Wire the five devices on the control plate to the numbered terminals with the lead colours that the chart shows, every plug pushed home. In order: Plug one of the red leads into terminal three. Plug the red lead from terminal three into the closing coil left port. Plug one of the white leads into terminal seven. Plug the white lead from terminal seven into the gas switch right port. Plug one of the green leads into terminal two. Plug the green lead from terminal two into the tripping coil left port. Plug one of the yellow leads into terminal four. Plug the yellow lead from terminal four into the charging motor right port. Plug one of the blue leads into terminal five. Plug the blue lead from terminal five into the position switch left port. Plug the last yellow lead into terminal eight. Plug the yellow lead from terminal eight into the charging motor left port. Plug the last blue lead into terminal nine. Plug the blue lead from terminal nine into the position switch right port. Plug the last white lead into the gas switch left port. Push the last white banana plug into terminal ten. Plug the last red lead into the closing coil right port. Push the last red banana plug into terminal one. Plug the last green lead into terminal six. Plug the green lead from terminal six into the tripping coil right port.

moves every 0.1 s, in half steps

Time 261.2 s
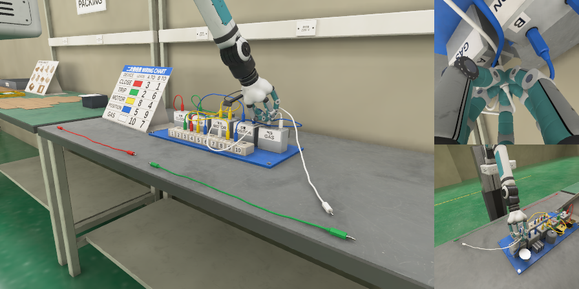C517 R545546483550580535562439550006t500485641i509495647m506506645r493508644l487496647e458420423

hold
R492508494
hold
hold
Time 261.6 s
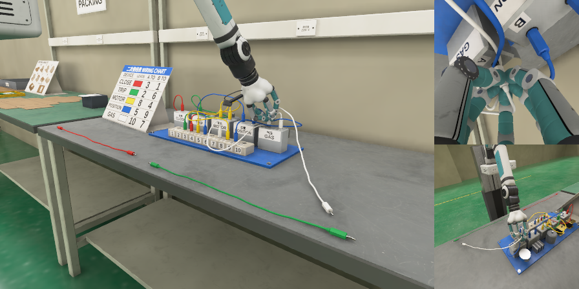C517 R545546483550580535562440550006t500485641i509495647m506506645r493508644l487496647e458419423

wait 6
R492510497
R493512495500500500500
Rm480474473
R493514495500500500500
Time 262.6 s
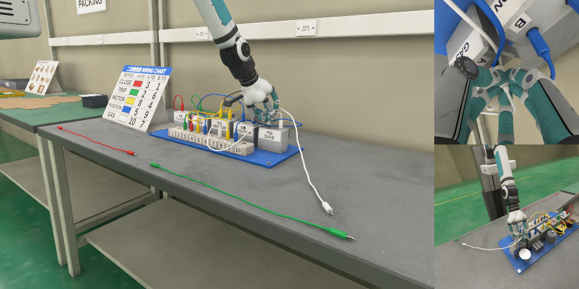C517 R545546483550579535562439549006t500486641i509495647m506506646r493508644l488496647e458420423

R493516495501500498500
R493518495501500498500
R495522497501500498500
R500526497501502498500
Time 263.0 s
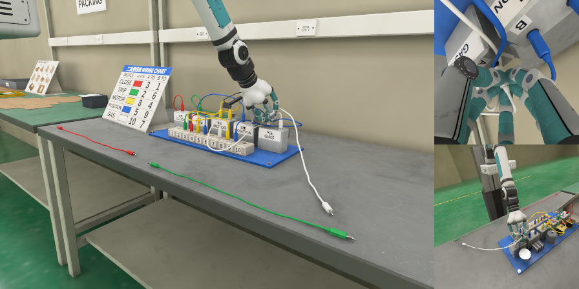C517 R545546483552577537560437549006t500486640i509496647m506506646r493508645l488497647e458420423

R501530498501502498500
hold
hold
hold
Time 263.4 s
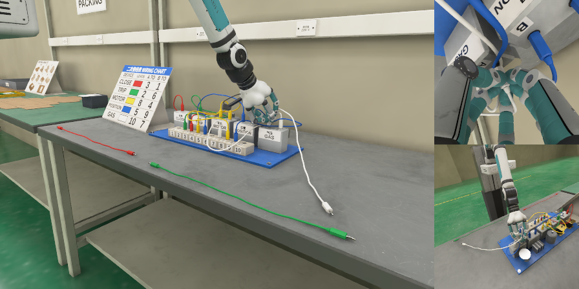C517 R545547483553576537560435547007t500486639i509496647m506507646r493509645l488497647e459421423

R498512499
R497498498
R498488496
R496480495
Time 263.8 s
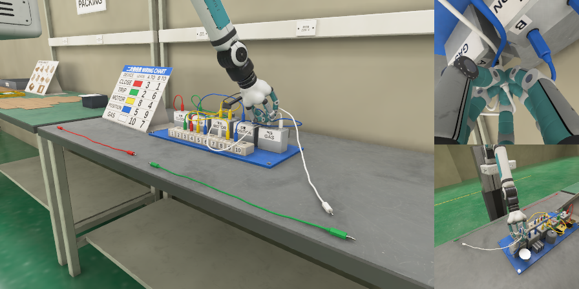C517 R545546483552577537560436548006t500485641i509495648m506506646r493507644l488495647e458419423

R495470497
R495462497
R493456495
R495452497
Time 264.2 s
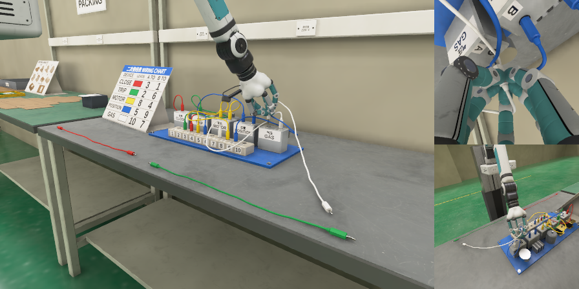C517 R544539483553577537560436548006t500485641i509494648m506505645r494507644l488495647e456414422

R495450497
R495454497
R498472496
R500490497
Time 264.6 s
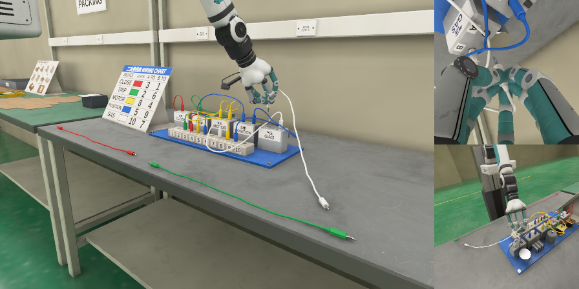C517 R544531482553577537560436548005t500485641i509494648m506505645r494507644l488495647e454407420

hold
hold
R498498499
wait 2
R503490520497502505500
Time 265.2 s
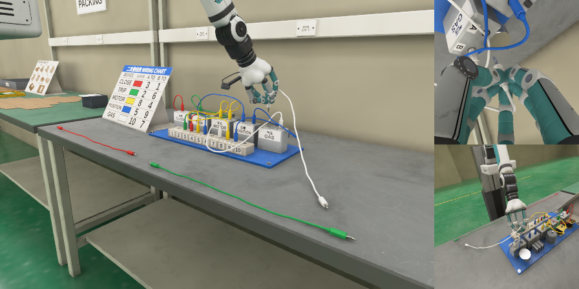C517 R544531482552577537560436548005t500485641i509494648m506505645r494507644l488495647e454407420

R505484538493504513500
R503496541496502512500
R502514528
R500534514
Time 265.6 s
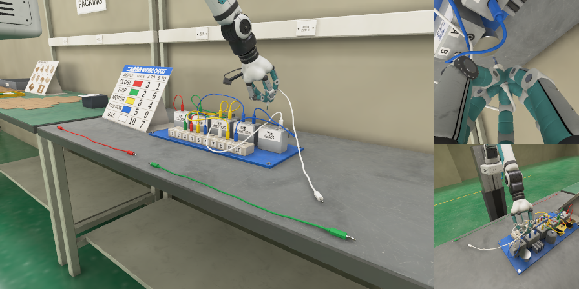C517 R544531490547581534565442548005t500485641i509494648m506505645r494507644l488495647e454411424

R499542504
R498546496
R500538493
R499524487
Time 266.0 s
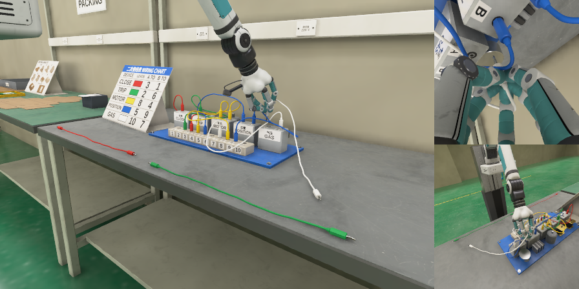C517 R545540490547581534565442548003t500484641i509494648m506504645r496504642l488495647e456418425

R501510481
R501502474
R500500468
R500498468500500500500
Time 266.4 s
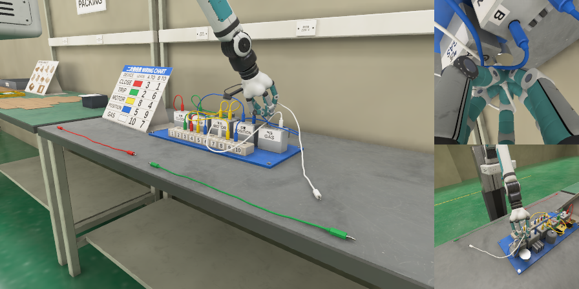C517 R545542486548581534565442548003t500484641i509494648m506504645r496504642l488495647e457417424

R500498473500500500500
R499500477
R498498482500500500500
R499498492
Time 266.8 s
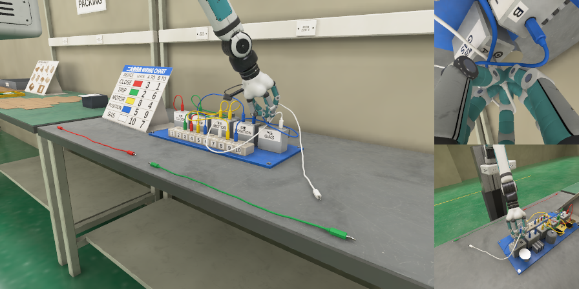C517 R545542481548581533565442548003t500484641i509494648m506504645r496504642l488495647e457416422

R500496503502498501500
R503496510
R503496510503498500500
hold
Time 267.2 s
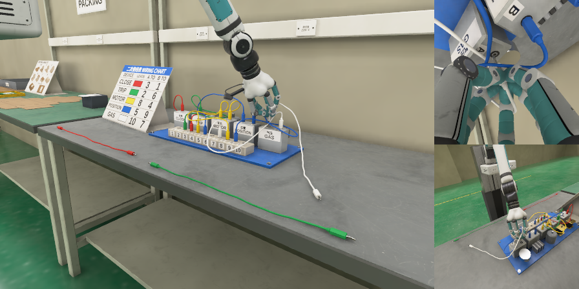C517 R546542483547581534565442549003t500484641i509494648m506504645r496504642l488495647e457417422

hold
hold
R498500499
R500502500502500501500
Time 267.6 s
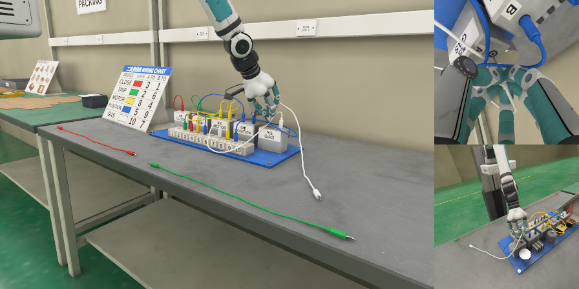C517 R546542483548581534565442548003t500484641i509494648m506504645r496504642l488495647e457417422

R498504499
R500506497
R498510496
R498510496
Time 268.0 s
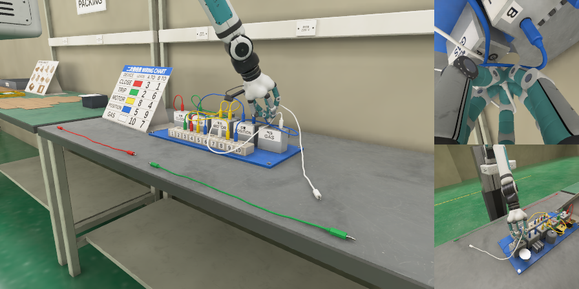C517 R546543483547581534566442548003t500484641i509494648m506504645r496504642l488496647e458418423

hold
hold
hold
R497508498500498503500
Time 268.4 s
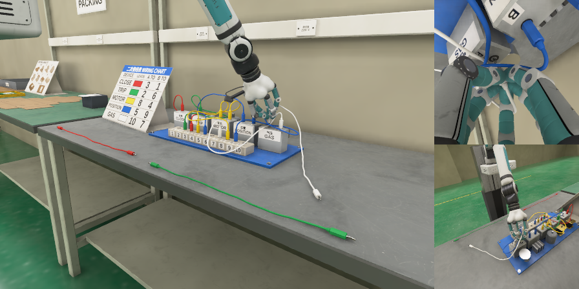C517 R546544483547581534565442548003t500484641i509494648m507504645r496504642l488496647e458419423

R497514498498498506500
R497520498495500507500
R497522498494502505500
R495526497
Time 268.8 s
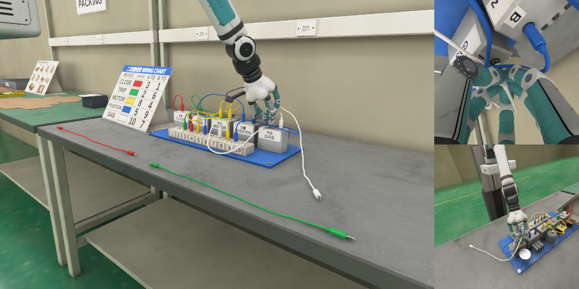C517 R546545484545583532567445549003t500485641i509494648m507504645r497505642l488496647e459420423

R495532497
hold
R495532497
hold
hold
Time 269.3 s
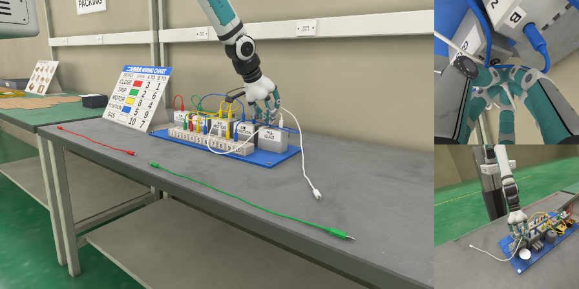C517 R546545484545583532567444549004t500485641i509494648m507505645r497505642l488496647e459421423

R493528495
R493526493
R493528493
R492530494
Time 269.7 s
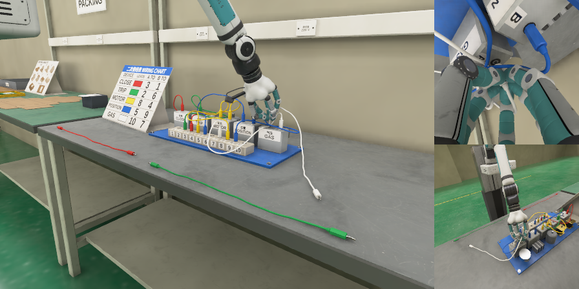C517 R546545483545583532567444549003t500485641i509494648m507504645r497505642l488496647e459421423

R492534494
R492536494
R493536493
R493536493
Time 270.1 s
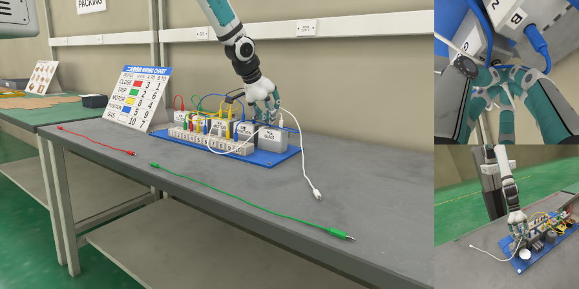C517 R546546483546583533567444549004t500485641i509494648m507504645r497505642l488496647e459421423

hold
hold
R491526496500498503500
R491520496503500500500
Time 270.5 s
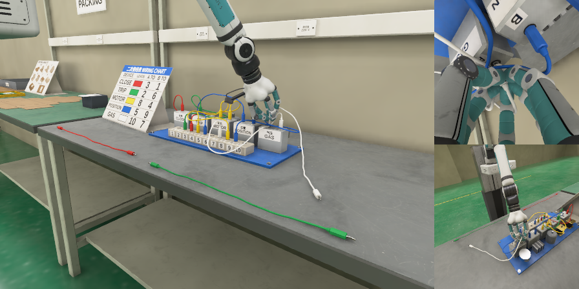C517 R546546483546582533566443549003t500485641i509494648m507504645r497505642l488496647e459421423

R492520494502500497500
R492524494500500497500
R490526493498502499500
R493528493
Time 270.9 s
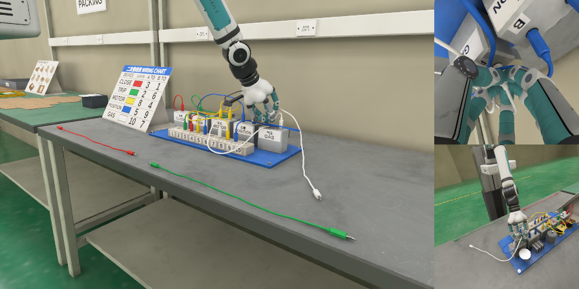C517 R545547483549580534565441548003t500485641i509494648m507504645r497505642l488496647e458421423

R492526494500500500500
R491526496
hold
R492526494
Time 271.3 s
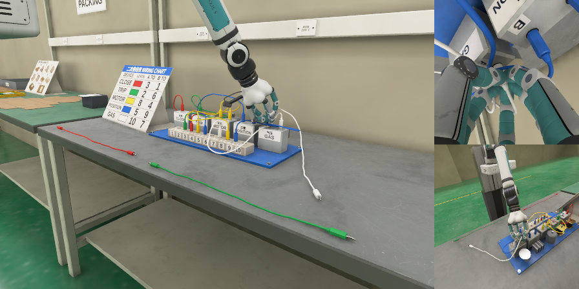C517 R545547483550579534564439547003t500485640i509494648m507505645r497505642l488496647e458421424

hold
hold
R495516497t500512493r516478479l535511471
R497508498t500509495i470512474m482480478r513482484l530509476
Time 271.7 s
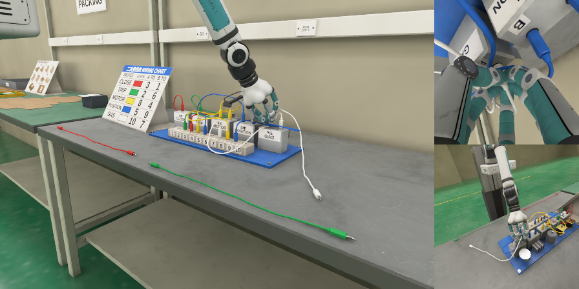C517 R545547483550580534564440547003t500485641i509494648m507504645r496505642l488496647e458421424

R500500500t500503501i488507489m492494492r503495496l514504490
R500498500t500496505i506501497m503509500r494509503l497499498
Rt500494505i510500499m505512501r491512504l493498499
R498496499t500493505i511499500r490513505l492496500
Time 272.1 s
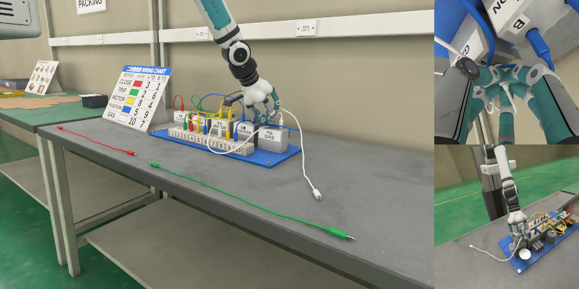C517 R545547483549581534565441548014t500483644i512495645m509511645r492511644l485496646e458420423

R498494499t500494504i512498502r493510504l493496501
R496488495t500495503i510499501r495507502l494497501
R491480491t500494502i510499502m502503501r496507501l493498501
R487468488t500491501i512498501m504505500r495508500l490498500
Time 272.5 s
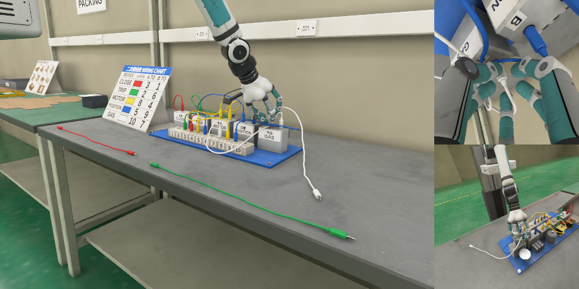C517 R545544483549581533565441548030t500477648i522493646m512517646r485521647l479492646e457418423

R484460488t500491500i511498501m504505500l490498500
R487470488499498502500t500497499i508498500r498503499l491499500
R492484487499496502500t500502498i501499500l495500500
R495494489t500503499i495500500r502499500l502501501
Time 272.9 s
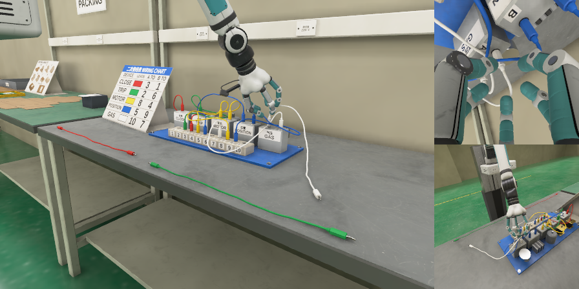C517 R542538481548581533565441549042t500471647i532491646m516522646r481525647l469490646e455411421

R496494492500498503500i494501500r502497500l505501500
R497492493500496503500r502497500l505501500
R497490490498494503500l503501500
R495488489498494503500
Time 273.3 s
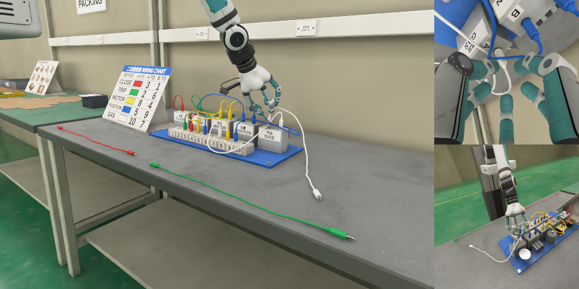C517 R542537480546582533565443551039t500472647i527492646m516522646r483523647l473491646e455410420

R495484487497494505500i499500500
R493480483494492505500
R493476475491490506500
R496466450488486503500
